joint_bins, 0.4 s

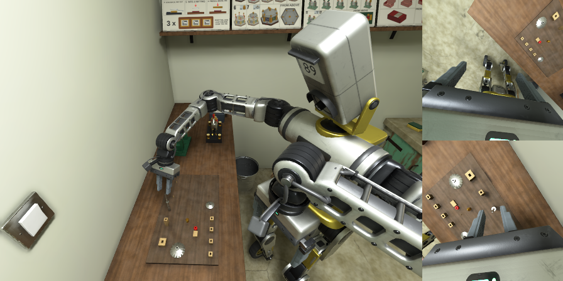R joints 89 58 -99 89 -88 60 -7, 535 -294 156, 27 20 -94, 60 -80 0, 34. L joints 119 40 -91 106 117 -100 69, 379 140 378, 0 0 -100, 0 -100 0, 110. Torso joints 476. Base. Camera 596 275 809, -36 -71 -61, -88 47 -3

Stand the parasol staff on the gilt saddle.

124 127 127 127 126 124 129 64 128 128 128 128 128 128 128 255 128 128 128 128
